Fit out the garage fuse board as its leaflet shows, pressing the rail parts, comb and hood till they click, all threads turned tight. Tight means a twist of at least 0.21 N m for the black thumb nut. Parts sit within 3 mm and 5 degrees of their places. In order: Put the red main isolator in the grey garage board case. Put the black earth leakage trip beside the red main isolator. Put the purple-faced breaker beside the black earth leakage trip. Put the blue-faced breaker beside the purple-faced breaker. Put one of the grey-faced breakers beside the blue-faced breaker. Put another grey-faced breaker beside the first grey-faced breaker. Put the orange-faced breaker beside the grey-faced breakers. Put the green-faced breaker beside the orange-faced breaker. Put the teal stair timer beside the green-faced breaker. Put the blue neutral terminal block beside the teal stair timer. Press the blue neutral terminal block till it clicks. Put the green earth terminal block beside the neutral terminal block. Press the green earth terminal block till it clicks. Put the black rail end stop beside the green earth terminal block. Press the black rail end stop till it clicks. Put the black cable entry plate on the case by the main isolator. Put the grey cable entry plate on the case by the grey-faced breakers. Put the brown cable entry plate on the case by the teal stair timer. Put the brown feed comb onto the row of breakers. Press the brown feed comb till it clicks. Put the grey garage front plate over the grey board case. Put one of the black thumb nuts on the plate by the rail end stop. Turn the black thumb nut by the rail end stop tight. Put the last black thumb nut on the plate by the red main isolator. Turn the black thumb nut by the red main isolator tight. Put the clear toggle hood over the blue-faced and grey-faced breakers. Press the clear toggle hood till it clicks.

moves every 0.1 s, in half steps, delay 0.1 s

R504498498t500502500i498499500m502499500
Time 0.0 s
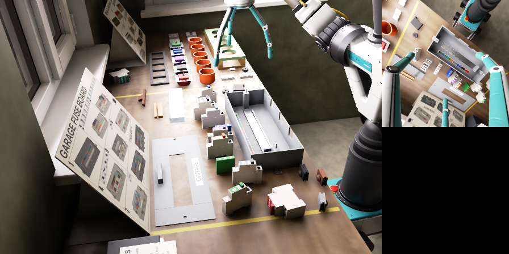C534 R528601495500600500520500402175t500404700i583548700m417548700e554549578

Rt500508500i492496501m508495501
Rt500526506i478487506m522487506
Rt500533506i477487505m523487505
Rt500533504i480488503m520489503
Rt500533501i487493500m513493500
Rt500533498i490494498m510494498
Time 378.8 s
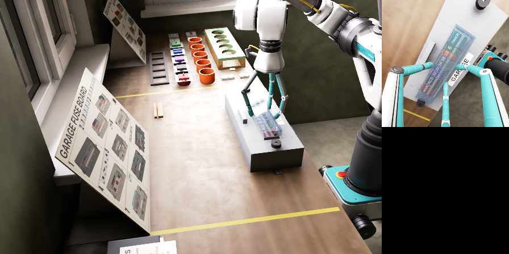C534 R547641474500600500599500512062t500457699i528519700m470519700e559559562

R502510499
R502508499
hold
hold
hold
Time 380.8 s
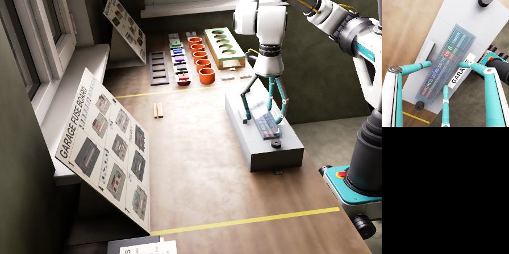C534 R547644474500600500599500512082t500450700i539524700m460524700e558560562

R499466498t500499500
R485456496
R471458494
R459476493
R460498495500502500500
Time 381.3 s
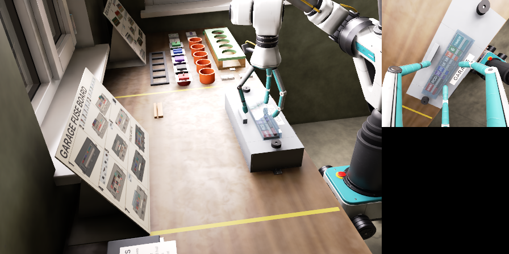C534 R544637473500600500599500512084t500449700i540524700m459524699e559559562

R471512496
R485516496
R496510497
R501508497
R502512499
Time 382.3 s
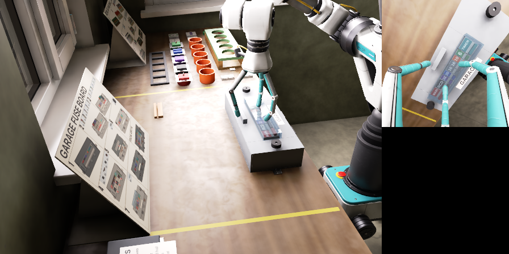C534 R539640473501600499599500511083t500449700i541523697m460523698e558561560

R498544501
hold
Rm500501502
R499542498
hold
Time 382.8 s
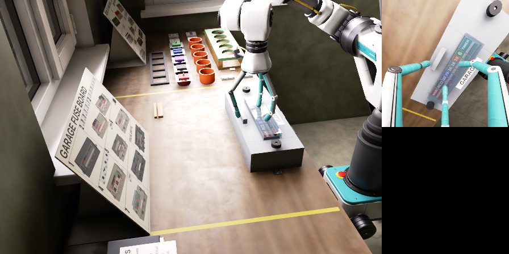C534 R539641473502600499599498511083t500449700i541522696m460522697e557562559

R499538498
R498526501
R498512501
R500498500
R502488499
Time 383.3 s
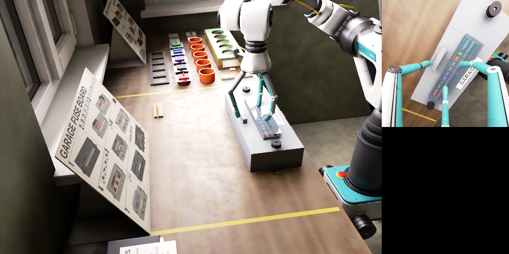C534 R539640473502600500599498511084t500449700i541524698m460524698e557562559

R503484501
R504484500m500499500
R504486500
hold
hold
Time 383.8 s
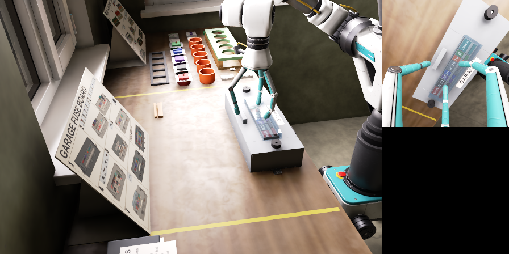C534 R539638473500600500599500511084t500449700i541524699m460523699e558560560

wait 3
R502502499
hold
R501502497
hold
R503500496
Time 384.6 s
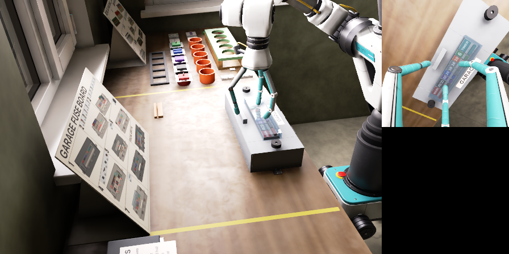C534 R538638473500600500599500511084t500449700i541524699m460523699e558560560

R504500498
hold
R502490499t500496500i506504500m493504500
R502472499t500491500i511506500m488507500
R502442499t500486500i515509500m484509500
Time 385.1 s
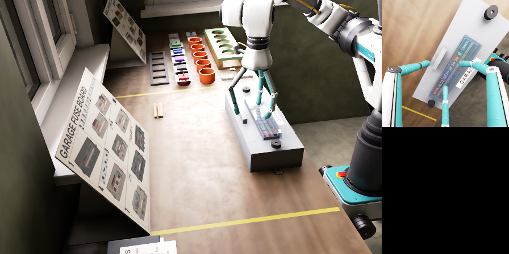C534 R539637473500600500599500511091t500446700i544526699m456525699e558560560

R504412498t500484500i515509500m485509500
R504394498t500484500i515509500m485509500
R503388496t500484500i515508500m485508500e526466485
R502400499t500484500i515508500m485508500e524470486
R502418499t500483500i515508500m485508500e518478482
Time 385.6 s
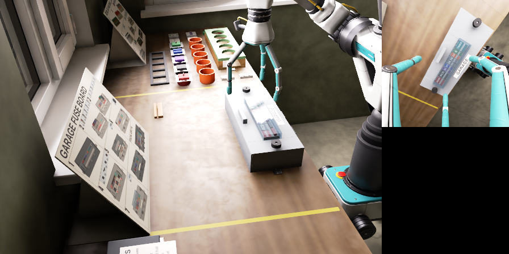C534 R539615473500600500599500511153t500417700i572541700m428541700e564552558

R504440498t500487500i512507500m488507500e513486485
R503460496
R503474496
R502484499
hold
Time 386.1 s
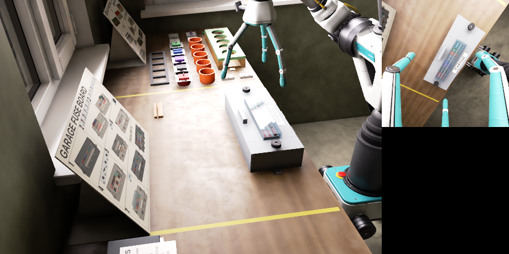C534 R539606473500600500599500511175t500404700i584548700m416548699e567549557

hold
hold
hold
hold
hold
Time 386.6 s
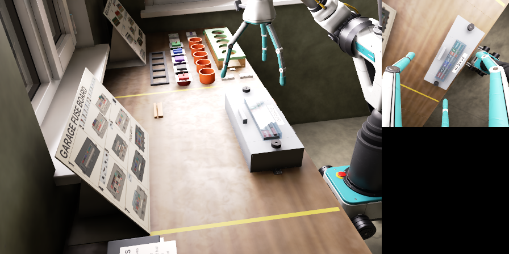C534 R539606473500600500599500511175t500404700i584548700m416548699e567549557

hold
hold
hold
